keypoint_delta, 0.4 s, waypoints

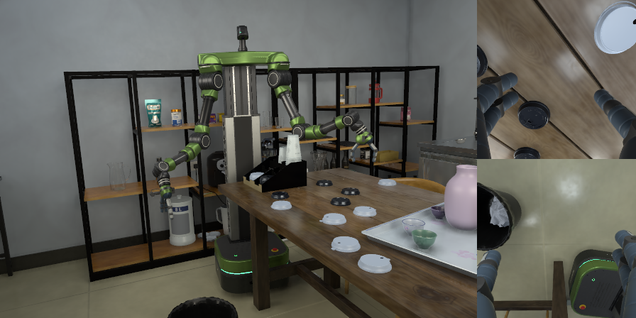R -402 582 1806, 0 100 0, -45 0 89, 126, tips 0 -74 145, 12 73 147, -12 73 147. L 672 364 1928, 0 100 0, 92 1 -40, 87, tips 0 53 146, 12 -52 147, -12 -52 146. Base. Camera 1276, -1 17 99, 100 5 0

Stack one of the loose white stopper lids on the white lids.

R500500500t500500500i500501500m500500500 L642577522507499501496499498t500500500i500500500m500500500 B500500500
